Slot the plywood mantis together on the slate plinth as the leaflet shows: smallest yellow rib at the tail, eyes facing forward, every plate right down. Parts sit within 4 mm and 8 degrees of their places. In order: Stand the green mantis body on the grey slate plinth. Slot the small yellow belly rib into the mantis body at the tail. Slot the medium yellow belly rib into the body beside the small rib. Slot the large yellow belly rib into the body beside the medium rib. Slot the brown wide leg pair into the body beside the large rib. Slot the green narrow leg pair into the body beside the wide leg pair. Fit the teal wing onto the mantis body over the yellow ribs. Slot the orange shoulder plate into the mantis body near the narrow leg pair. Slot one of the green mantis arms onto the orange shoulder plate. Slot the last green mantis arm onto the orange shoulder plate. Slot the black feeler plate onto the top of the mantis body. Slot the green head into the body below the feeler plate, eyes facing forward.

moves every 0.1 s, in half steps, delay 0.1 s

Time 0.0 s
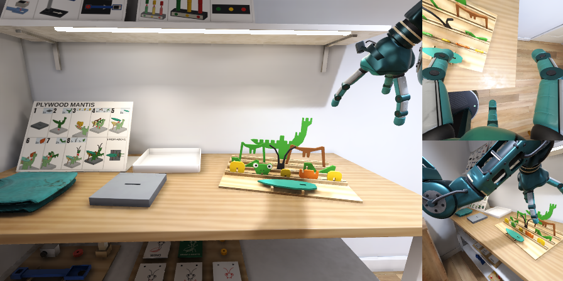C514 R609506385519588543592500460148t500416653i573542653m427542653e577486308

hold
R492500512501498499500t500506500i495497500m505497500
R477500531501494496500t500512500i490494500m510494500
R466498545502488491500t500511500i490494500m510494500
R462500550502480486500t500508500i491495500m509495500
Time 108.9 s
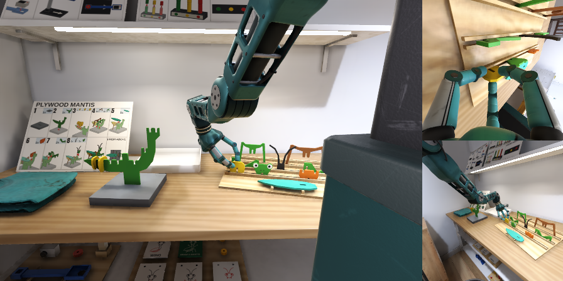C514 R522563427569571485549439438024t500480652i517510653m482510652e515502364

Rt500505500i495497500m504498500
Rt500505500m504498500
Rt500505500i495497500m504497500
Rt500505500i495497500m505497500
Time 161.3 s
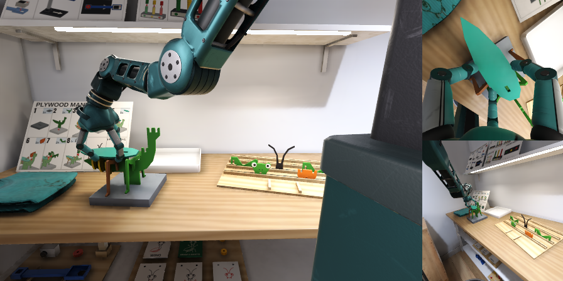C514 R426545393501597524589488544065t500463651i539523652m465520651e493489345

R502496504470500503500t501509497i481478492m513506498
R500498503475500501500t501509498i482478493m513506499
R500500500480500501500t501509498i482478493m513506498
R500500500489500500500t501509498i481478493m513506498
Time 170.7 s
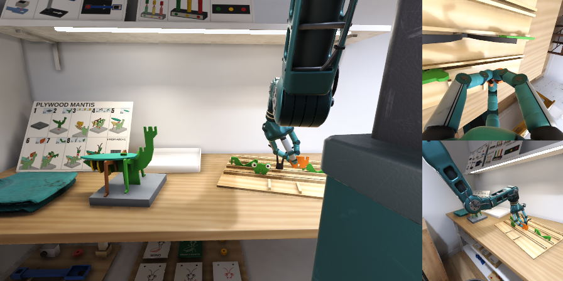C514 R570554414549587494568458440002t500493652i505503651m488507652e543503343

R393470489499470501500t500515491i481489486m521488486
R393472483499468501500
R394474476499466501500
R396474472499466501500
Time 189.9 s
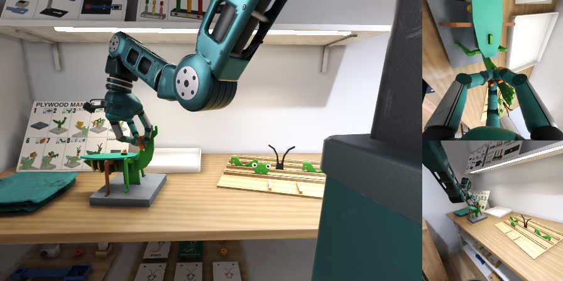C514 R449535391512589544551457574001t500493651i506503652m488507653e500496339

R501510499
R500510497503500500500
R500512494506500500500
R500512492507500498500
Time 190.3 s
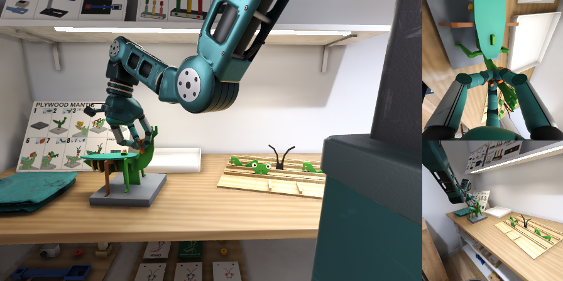C514 R449537391512589545552456574001t500493651i506503652m488507653e501497339

R500508492506500500500
hold
hold
hold
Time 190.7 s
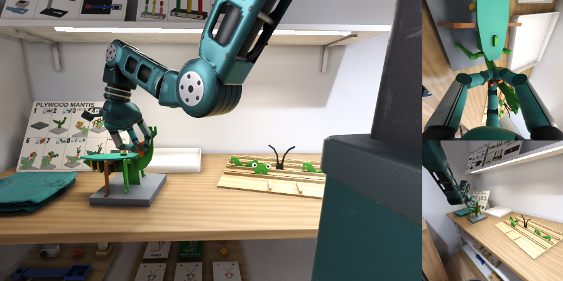C514 R449539390512587548551453572001t500493651i506503652m488507653e502498336

Rt500508496i489494493m513493493
Rt500499500i499500500m501500500
Ri501500500m499500500
Rt500499500i501501500m499500500
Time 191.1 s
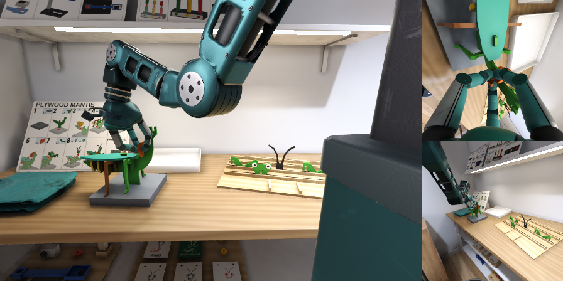C514 R449539390512587548551453572004t500492652i507504652m487508654e502498336

Rt500499499i502501499m499500499
Rt500498499i502501499m499501499
Rt500493500i507504500m496502499
Rt500493501m497502499
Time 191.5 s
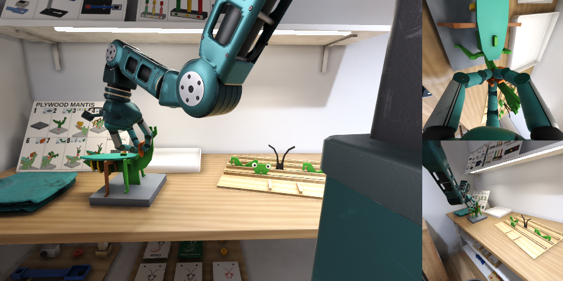C514 R449539390512587548551453572009t500490651i509505651m485509653e502498336

Rm499501499
Rm502499500
R500496497t500499500
R501492493m502499500
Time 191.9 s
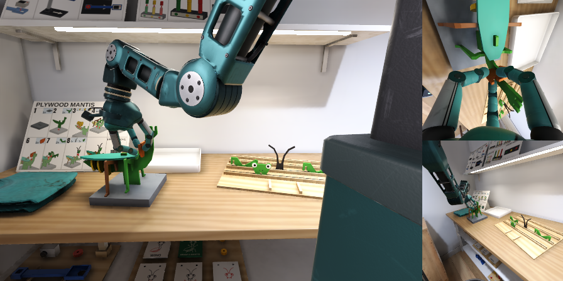C514 R449539390512587548551453572018t500483652i514508652m484509653e502498336

R501484484
R501476479
R497464473501502501500t500496500i504502500m497502499
R492454471502502504500m497502500
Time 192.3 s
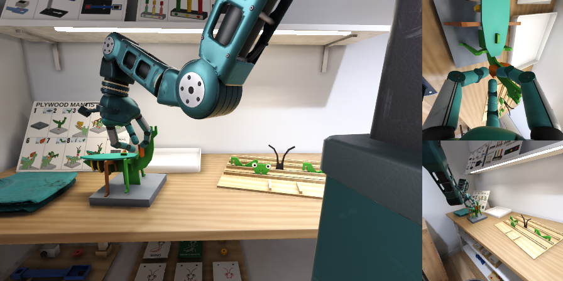C514 R449535386512587548551453572018t500483652i515508652m485509653e502498335

R489444474505506510500
R489438485506512517500
R503440500508518521500
R522444518507524522500
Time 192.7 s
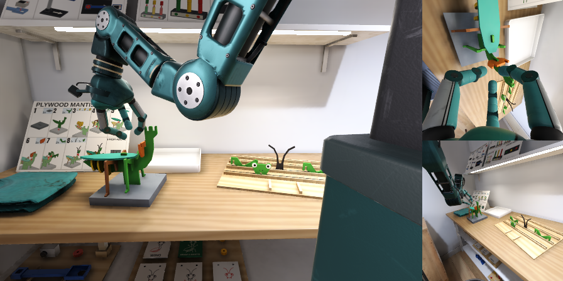C514 R447523382507586551560456567025t500479652i518511652m482510653e501499333

R547454532506530520500
R565464544506534517500
R583476549505538513500
R593484550503538511500
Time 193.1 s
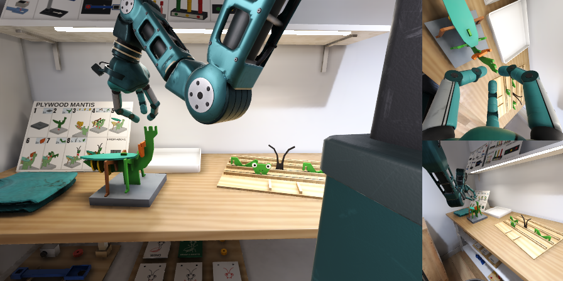C514 R458514389506584553578463550025t500479652i518511652m482510653e506500334

R601490550503538508500
R605496548502538507500
R607502544500538503500
R606506541500536500500
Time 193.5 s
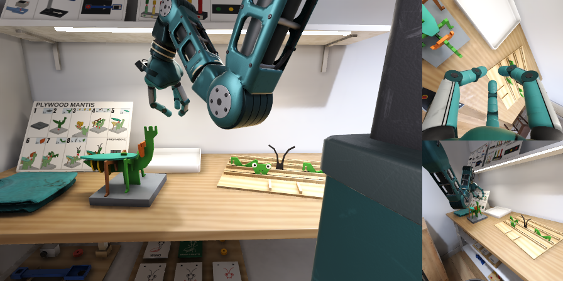C514 R479512399515585551591468526025t500479652i518511652m482510653e515503336

R605508540499534499500
R605512540497534497500
R606516538494534497500
R608520537491534495500
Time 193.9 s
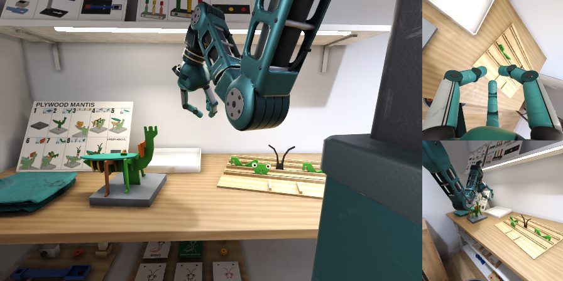C514 R501514407528585544594467504025t500479652i518511652m482510653e522504338

R608522537490534493500
R606524535488532492500
R606526532487530493500
R607528528486530495500
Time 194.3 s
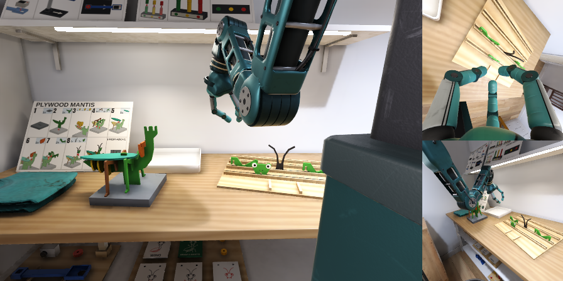C514 R524519413540587529592463485025t500479652i518511652m482510653e528503342

R607530525486528495500
R604528525486526495500
R603528530490526496500
R602526537496526499500
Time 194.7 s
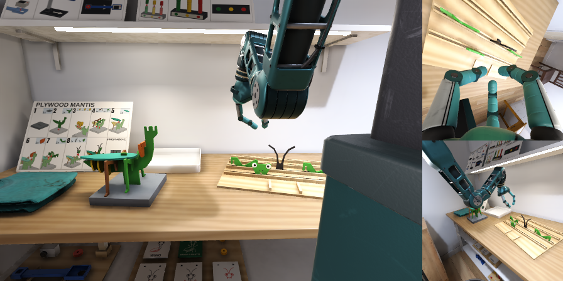C514 R546525418546588511586458471025t500479652i518511652m482510653e535501349

R603528538501526499500
R606530535503526500500
R609532530504526498500
R607534523504524498500
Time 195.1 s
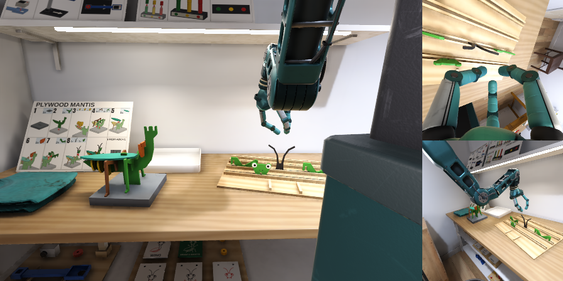C514 R568532425547588501579458455025t500479652i518511652m482510653e544497355

R605540516503524497500
R604544509501522499500
R601552503503520497500
R597560495503520497500
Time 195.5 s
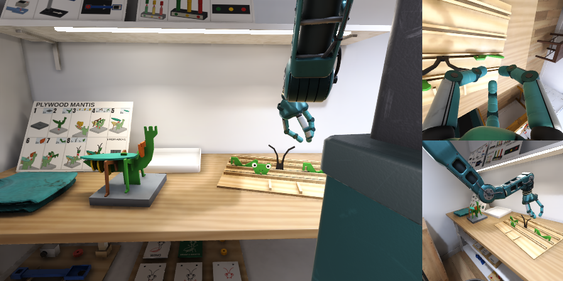C514 R590540427548587493570457442025t500479652i518511652m482510653e553493359

R583568490503516497500
R562572489501512499500
R536566490501508499500
R517554494
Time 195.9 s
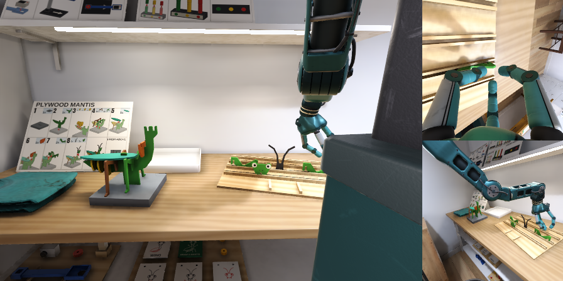C514 R606554425548587488562457435025t500479652i518511652m482510653e561489361

R504536496
hold
hold
R500500500
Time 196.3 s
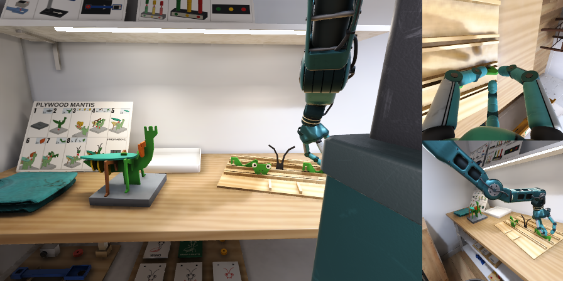C514 R608560424549587488561457434025t500479652i518511652m482510653e562488361

hold
hold
R501510501
R503520500500498500500
R504526498
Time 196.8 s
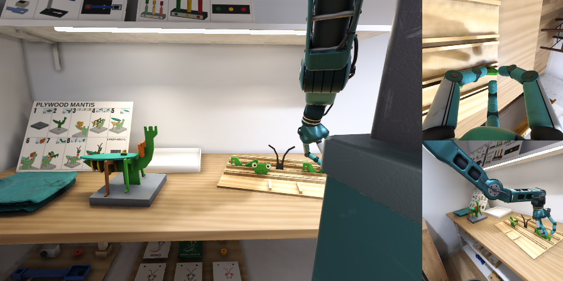C514 R608561424548587488561457434025t500479652i518511652m482510653e562488362

R507522498
R504518498
R503512500
hold
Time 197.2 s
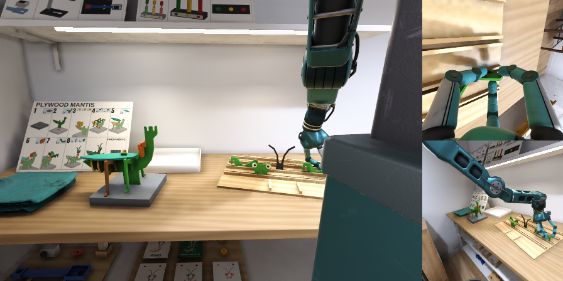C514 R609566424548587489562457434025t500479652i518511652m482510653e564486363

hold
hold
Rt500504500i496498500m505497500
hold
Rt500504500
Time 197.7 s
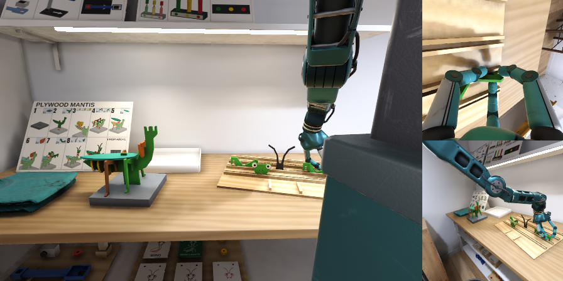C514 R609566424549587489562457434024t500480652i518510652m483510653e564485364

Rt500504500i496498500m505497499
Rt500504500i496498500m505497499
Rt500504500i496498500m502499500
R500500500t500504500i496498500m499500500
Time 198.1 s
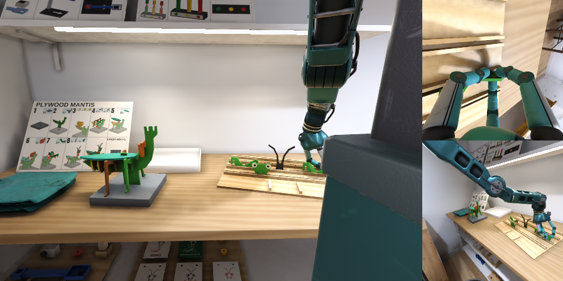C514 R609567424549587489562457434012t500486652i513508652m488507653e564485364

Rt500504500i496497500
Rt500505500i495497500
Rt500505500i495497500
Rt500499500i495497499
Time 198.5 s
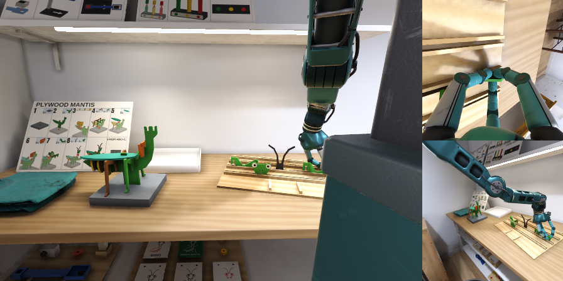C514 R609567424549587489562457434008t500490653i509505653m486508653e564485364

Rt500505497i492496495m510494495
Rt500512493i485491489m518490490
Rt500517490i480488484m523487485
R500496500
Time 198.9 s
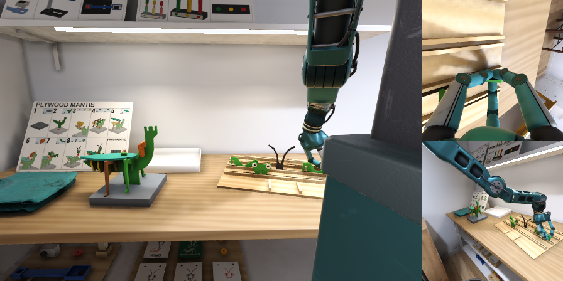C514 R609567424549587489562457434003t500492652i506503652m487507653e564485364

R500488500
R500476500
R500466500
R494454497
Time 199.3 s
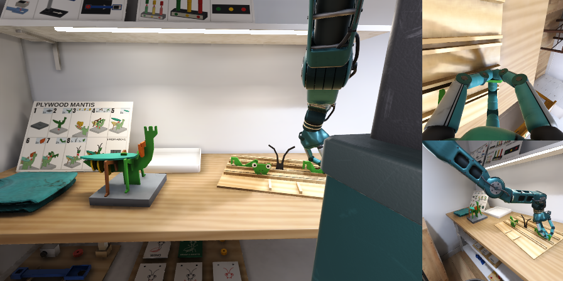C514 R609564424549587489562457434001t500493651i506503652m488507652e564487362

R483440489
R460430482
R437424477497498500500
R416430479496496502500
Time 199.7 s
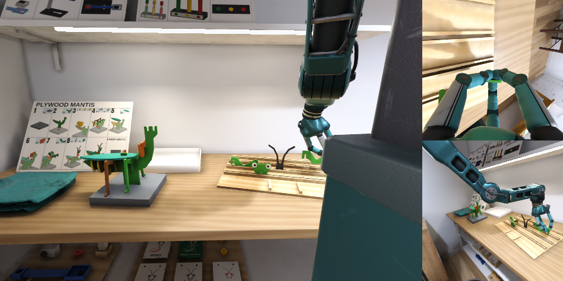C514 R605553422548587489562457434001t500493651i506503652m488507652e560492357

R402442483496496502500
R393458483494498500500
R388468483494498500500
R386474482494498500500
